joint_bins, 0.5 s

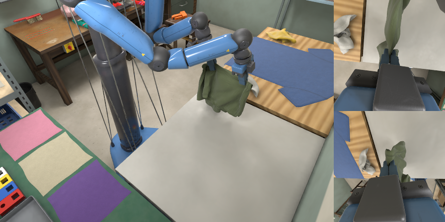R joints -38 37 72 5 -94 44, 553 185 432, 15 24 -96, -6 -97 -25, 6. L joints -2 -17 141 0 -98 -3, 393 204 432, 44 -2 -90, -9 -100 -2, 8. Torso joints 829. Base. Camera 755 -623 1047, -43 54 -72, 80 60 -3

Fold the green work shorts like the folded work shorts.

123 134 116 128 134 125 12 138 125 129 133 129 127 15 128 128 128 128
